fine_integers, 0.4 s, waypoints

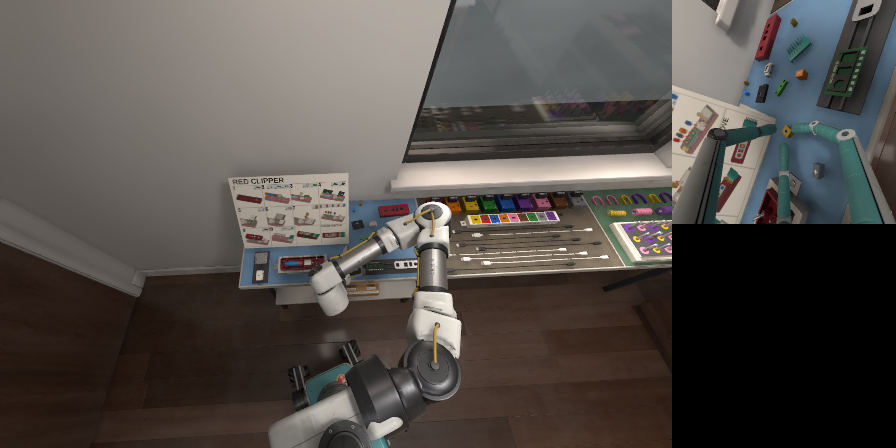R 476 -226 32, 63 -44 -64, -52 37 -77, 27, tips 0 -20 199, 17 10 199, -17 10 200. Base. Head -22 60. Camera 103 -32 1008, 46 -19 -87, -38 -92 0
47622,-22628,3203,-11661,22528,-10577,2683,0,-1957,19946,1732,987,19922,-1719,1010,19977,0,0,0,-3923,10491

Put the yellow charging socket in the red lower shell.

48985,-23625,1707,-11511,22512,-10720,2679,0,-1961,19943,1742,987,19917,-1737,1037,19971,7,-1,2,-3917,10492
